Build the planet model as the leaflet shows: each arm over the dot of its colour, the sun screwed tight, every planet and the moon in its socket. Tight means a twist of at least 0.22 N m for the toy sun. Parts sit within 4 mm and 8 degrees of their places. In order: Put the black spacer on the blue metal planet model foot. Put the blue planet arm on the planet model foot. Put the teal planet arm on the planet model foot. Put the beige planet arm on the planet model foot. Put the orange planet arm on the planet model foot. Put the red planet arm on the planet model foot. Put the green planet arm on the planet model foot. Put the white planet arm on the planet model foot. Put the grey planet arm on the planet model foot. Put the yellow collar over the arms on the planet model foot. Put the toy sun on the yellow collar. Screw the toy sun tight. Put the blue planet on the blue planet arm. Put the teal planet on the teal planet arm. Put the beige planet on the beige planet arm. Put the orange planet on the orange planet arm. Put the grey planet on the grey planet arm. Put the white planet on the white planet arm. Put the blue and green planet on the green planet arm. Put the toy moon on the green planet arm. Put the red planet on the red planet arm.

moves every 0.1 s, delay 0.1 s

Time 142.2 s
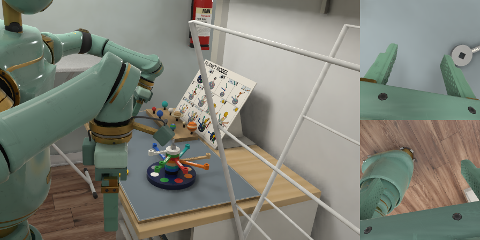C521 R479589379500600500516500401110e434551325 L458626588465593489473501596062e408557597

L479509538501510498500
L486506526501507499500
L493503514
L498501504501501500500
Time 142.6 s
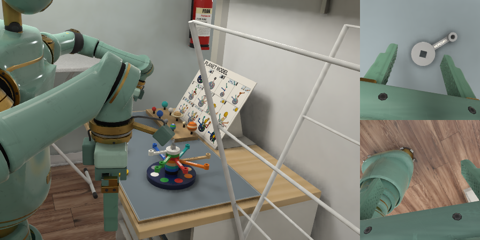C521 R479588379500600500516500401110e434551325 L450630604466594495488501599062e400557598

hold
hold
L499507500
L499515500
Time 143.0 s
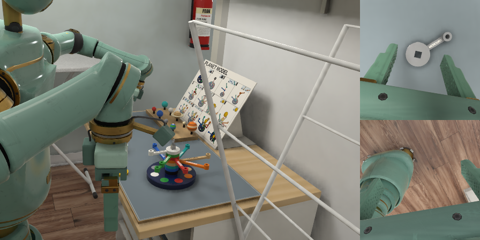C521 R479589379500600500516500401110e434551325 L449630605466594496488500599062e400557598

L499521500
L499524500501500499500e505502499
L499521500e505501499
L499515500
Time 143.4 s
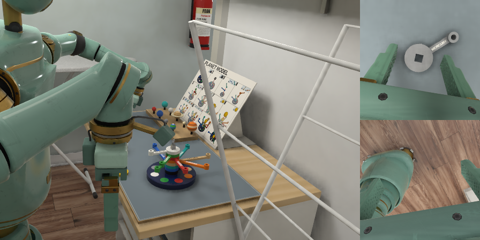C521 R479589379500600500516500401110e434550325 L449639605466594496488500599062e402559598

L499508500
hold
hold
L500500500500500500460
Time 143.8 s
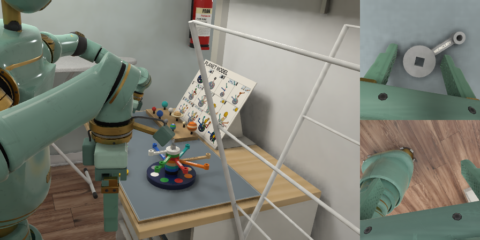C521 R479589379500600500516500401110e434550325 L449643605466594496488500599062e404560597

L500500500500500500460
L500500500500500500460
L499502500500500500490
L499502500500500500490
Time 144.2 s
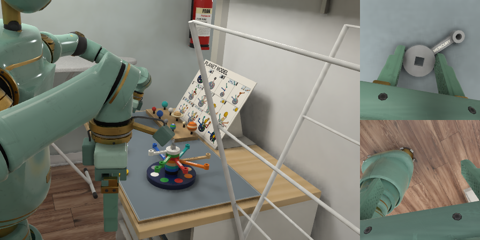C521 R479589379500600500516500401110e434550325 L449643605466594497488499599042e404559597

L499502500499500500490
hold
hold
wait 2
L500492498
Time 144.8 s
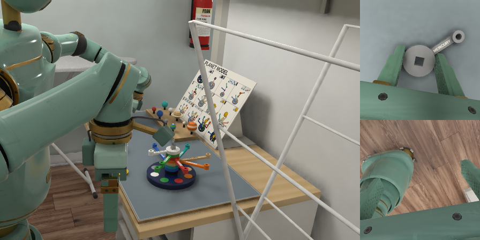C521 R479589379500600500516500401110e434550325 L449643605466594496488500599042e403559597

L503483493
L512479478499498500500
L520481462500496500500
L524482453500496501500
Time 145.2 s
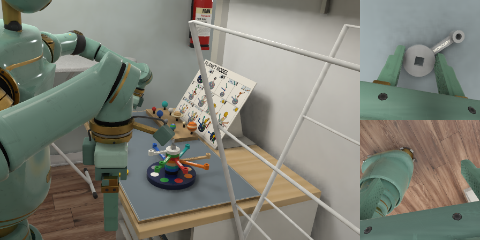C521 R479588379500600500516500401110e434550325 L451637601467594495487500599042e403558597

L526482450499496501500
L527482449499496501500e530494495
L527482448500496500500e533492493
L527482449500496500500e533492491
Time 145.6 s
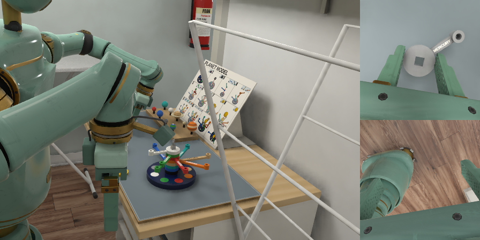C521 R479589379500600500516500401110e434550325 L463630579466594494481500598042e413557596

L527482449499495500500
L527482448499495500500
L527483449499496500500
L527483449499496500500
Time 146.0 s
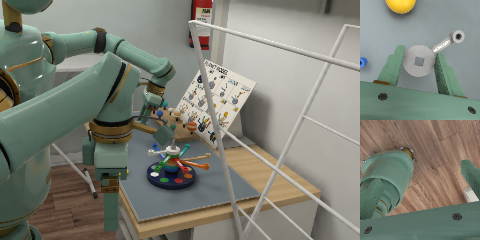C521 R479588379500600500516500401110e434551325 L475622557467594492475500597042e429553591

L527482449500496500500
L527482449500496500500
L527482449499495499500
L526483449499495499500
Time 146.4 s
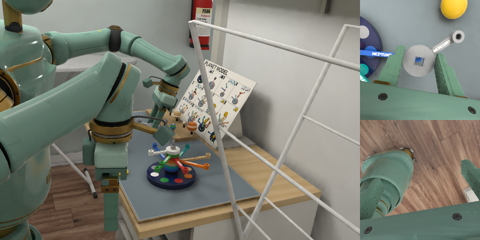C521 R479589379500600500516500401110e434551325 L487614534467594490469499595042e446549579

L526482449500496500500
L526483451500496500500
L524486456499496499500
L517496468499497499500
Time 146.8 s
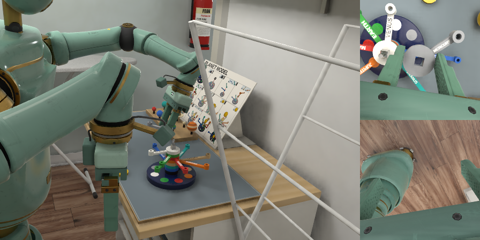C521 R479589379500600500516500401110e434551325 L498606512467594488463499593042e460544563

L510506483
L504507494
L501503499
hold
